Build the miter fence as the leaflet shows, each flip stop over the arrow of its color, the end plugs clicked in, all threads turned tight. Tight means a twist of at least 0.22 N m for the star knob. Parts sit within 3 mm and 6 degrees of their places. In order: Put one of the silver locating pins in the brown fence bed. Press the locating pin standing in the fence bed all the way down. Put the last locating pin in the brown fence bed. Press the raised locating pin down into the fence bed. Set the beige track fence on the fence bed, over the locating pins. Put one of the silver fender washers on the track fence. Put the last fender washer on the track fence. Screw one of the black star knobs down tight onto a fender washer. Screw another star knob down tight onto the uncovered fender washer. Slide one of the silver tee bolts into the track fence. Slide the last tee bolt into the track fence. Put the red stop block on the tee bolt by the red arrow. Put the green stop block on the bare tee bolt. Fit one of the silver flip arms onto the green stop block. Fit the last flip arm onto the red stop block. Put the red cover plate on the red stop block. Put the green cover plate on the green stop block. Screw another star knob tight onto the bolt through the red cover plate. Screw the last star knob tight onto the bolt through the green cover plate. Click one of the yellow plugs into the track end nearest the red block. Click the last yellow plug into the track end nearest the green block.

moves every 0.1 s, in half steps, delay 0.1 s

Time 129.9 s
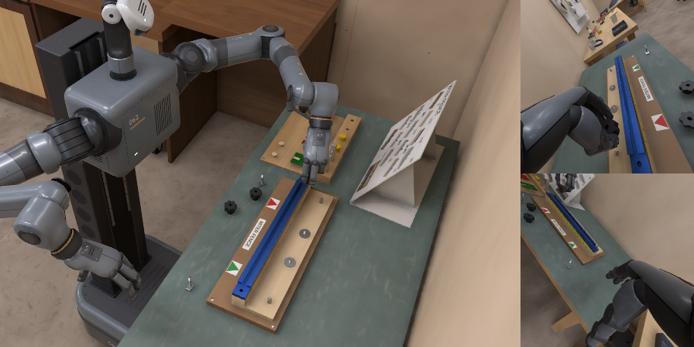C544 R429747413500600499600500491096t517487622i529606623m506607625r482607621e332733453 L548760513500600501501499600027t517477623i525433625m506433625r486457556e519721618

L500536396497466496500
L499554410496470498500
L500564439498478499500
L500564469499488497500
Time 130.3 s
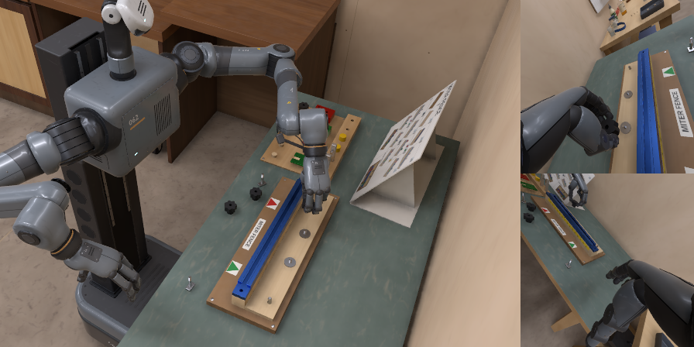C544 R429747412500600499600500491096t517487622i529606623m506607625r482607621e332733453 L548767491499600500476500597027t517477623i525433625m506433625r486457556e525728601

L499550488
L498532499
hold
L500506500
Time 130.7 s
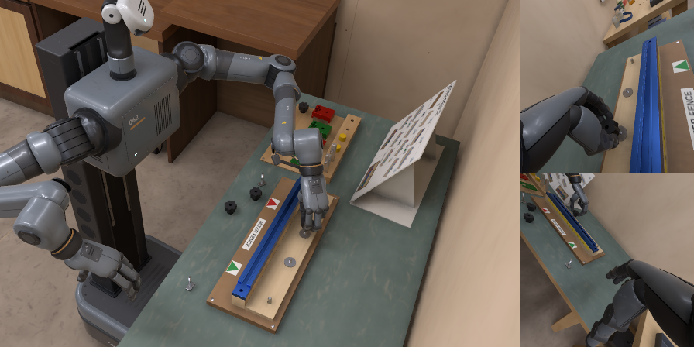C544 R429747412500600499600500491096t517487622i529606623m506607625r482607621e332733453 L548778487500600500471500596027t517477623i525433625m506433625r486457556e525734597

hold
hold
hold
L498500499
hold
